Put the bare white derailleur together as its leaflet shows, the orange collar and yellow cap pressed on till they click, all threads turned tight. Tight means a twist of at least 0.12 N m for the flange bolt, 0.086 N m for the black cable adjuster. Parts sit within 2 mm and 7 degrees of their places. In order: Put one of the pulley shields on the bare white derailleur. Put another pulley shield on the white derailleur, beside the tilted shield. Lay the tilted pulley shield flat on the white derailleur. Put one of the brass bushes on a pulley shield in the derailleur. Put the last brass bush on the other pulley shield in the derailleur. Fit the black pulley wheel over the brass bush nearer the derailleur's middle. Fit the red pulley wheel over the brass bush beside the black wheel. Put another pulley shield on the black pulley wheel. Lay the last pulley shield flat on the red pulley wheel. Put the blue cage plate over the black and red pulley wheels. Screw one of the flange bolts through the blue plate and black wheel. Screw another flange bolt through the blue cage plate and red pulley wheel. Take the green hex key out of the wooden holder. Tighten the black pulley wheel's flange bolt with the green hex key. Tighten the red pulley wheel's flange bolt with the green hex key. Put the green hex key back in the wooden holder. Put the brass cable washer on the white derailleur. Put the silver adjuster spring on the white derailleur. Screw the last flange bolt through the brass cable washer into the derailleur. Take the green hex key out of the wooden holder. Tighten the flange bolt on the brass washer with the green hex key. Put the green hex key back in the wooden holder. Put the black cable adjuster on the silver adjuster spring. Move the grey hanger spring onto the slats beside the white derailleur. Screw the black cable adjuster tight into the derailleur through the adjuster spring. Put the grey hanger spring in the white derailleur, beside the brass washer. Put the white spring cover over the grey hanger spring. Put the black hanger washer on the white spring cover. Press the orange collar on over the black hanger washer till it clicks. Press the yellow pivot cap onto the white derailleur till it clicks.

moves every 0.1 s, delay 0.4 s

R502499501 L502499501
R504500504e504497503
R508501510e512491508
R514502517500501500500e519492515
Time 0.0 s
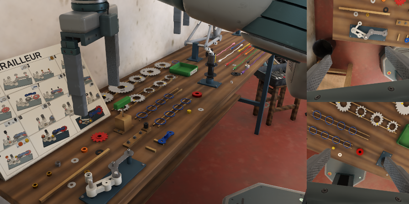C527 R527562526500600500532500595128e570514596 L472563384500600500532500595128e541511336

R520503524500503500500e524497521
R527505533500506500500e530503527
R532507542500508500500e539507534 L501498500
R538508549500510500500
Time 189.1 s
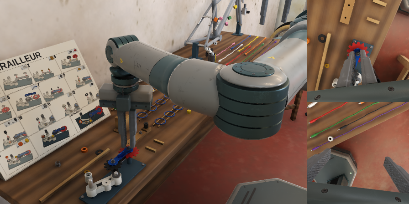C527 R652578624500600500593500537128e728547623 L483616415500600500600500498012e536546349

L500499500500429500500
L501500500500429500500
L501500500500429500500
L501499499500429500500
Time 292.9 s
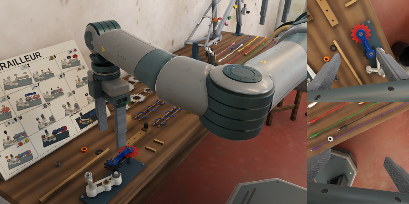C527 R651578624500600500593500537128e728548623 L472606414500600500566500425085e531549354

L505486556500439500500
L505486556501439500500
L505488554501440500500
L505492549501445500500e477502541
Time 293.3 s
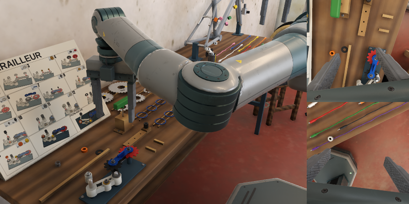C527 R652578624500600500593500537128e728548623 L473602432500600500598500483085e521552364

L504498542500453500500e482496533
L502505528500467500500e489495521
L501509514500481500500e495496509
L501508504e499501502
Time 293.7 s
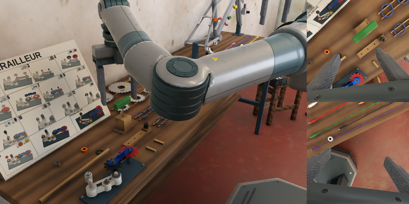C527 R652578624500600500593500537128e728548623 L474598451500600500587500550085e511554378

Le500501500
hold
hold
hold
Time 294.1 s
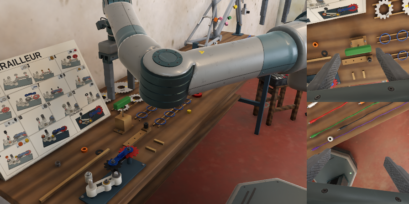C527 R652578624500600500593500537128e728548623 L474598462500600499558501582085e506553386

hold
hold
hold
hold
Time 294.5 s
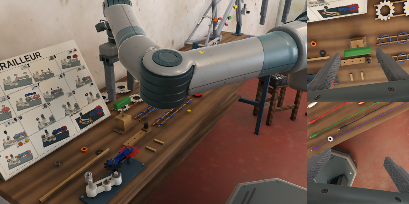C527 R652578624500600500593500537128e728548623 L474600462500600500556500583085e506553386

L500500499
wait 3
L501506499
L501513499
L501520499
L500522499
L500518499
L500513499
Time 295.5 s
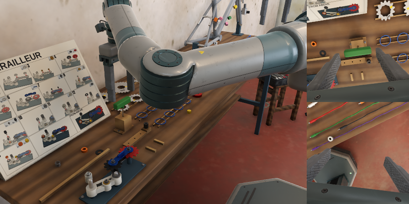C527 R652578624500600500593500537128e728548623 L474601462500600500556500583085e506554386

hold
hold
hold
L501500500500499500460
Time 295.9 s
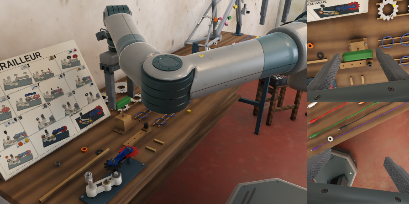C527 R652578624500600500593500537128e728548623 L474608462500600500556500583085e507556385

L501499499500499500460
L501499499500500500460
L501499499501500500490
L501499500501500500490
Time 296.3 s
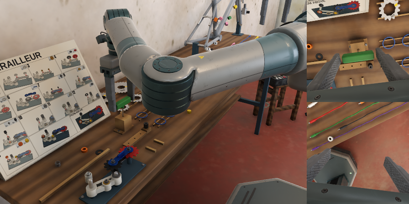C527 R652578624500600500593500537128e728548623 L474609462500600500556500583085e507556385

L501499500500500500490
hold
hold
hold
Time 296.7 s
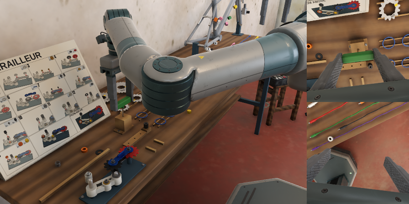C527 R652578624500600500593500537128e728548623 L474609462500600500556500583071e507556385

hold
hold
L500488499
L500476499
L501466499
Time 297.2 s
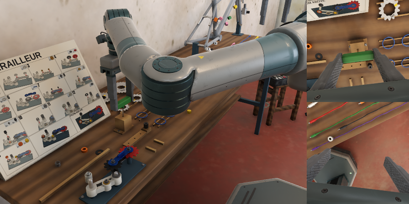C527 R652578624500600500593500537128e728548623 L474609462500600500556500583071e507557385

L501462499500499500500
L501460499500495500500e496482506
Re499500502 L500455498500490500500e497473504
L500449492500485500500e501465498
L500447483500481500500e505461492
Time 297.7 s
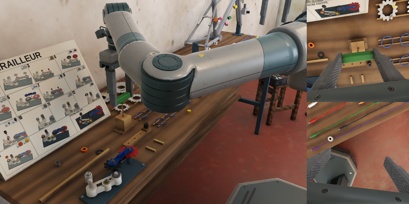C527 R652578624500600500593500537128e728548623 L474602462500600500556500583071e506554386

L499461465500479500500e514471475
L498479449500478500500
L497497437500478500500
L496505433500478500500
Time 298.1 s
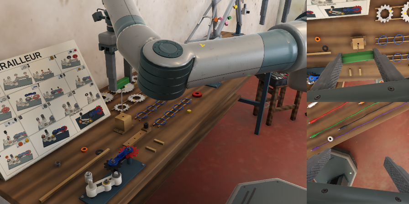C527 R652578624500600500593500537128e728548623 L474589461500600500548500588071e506547387

L496509432500478500500
L497510432500478500500
L497510432500478500500
L497511432499478500500
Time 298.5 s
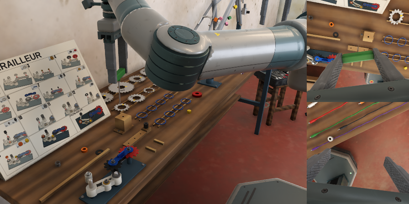C527 R652578624500600500593500537128e728548623 L474580445500600500522500598071e514541373

L497511433499478500500
L496511433499478500500
L496510435500478500500
L497511439500479500500
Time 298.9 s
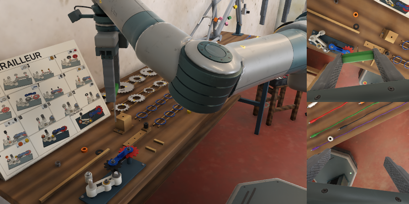C527 R652578624500600500593500537128e728548623 L473583425500600500500500600071e523543362

L498511448500482501500
L499512459499486501500
L499511473499490501500
L500509484499494500500
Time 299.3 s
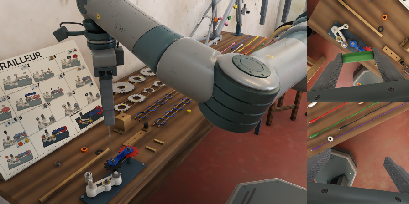C527 R652578624500600500593500537128e728548623 L472587404500600500475500597071e534545351

hold
L501502497
hold
hold
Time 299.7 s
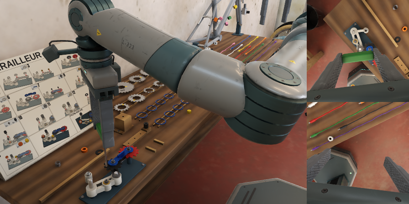C527 R652578623500600500593500537128e728548623 L471591389500600500458500591071e541546346

hold
hold
hold
L501499501
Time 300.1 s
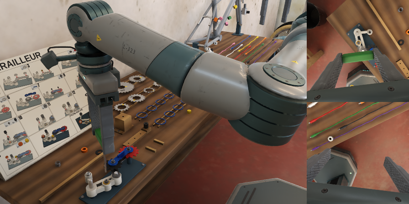C527 R651578624500600500593500537128e728548623 L471593387500600500456500590071e542546345

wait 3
L501505500501484500500
L501512499501469500500
L501516499500462500500
L500515499500466501500
L500509500500477501500
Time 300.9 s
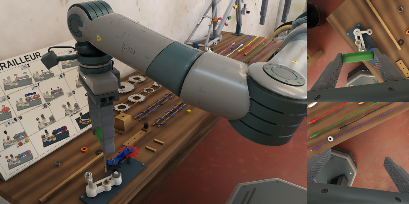C527 R651578624500600500593500537128e728548623 L471593387500600500455500590071e542546345

hold
L501500500
hold
hold
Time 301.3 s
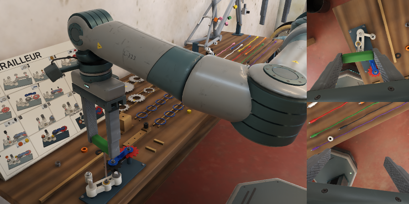C527 R652578623500600500593500537128e728548623 L471597387500600500428500569071e543546345

L501500500
hold
L501502500
L501503500
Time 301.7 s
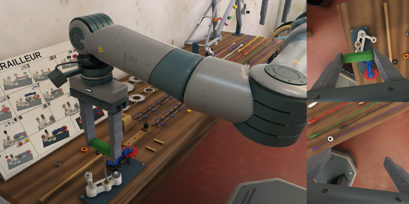C527 R652578624500600500593500537128e728548623 L471599387499600500421500561071e543546344

L501503500
L501503500
hold
hold
hold
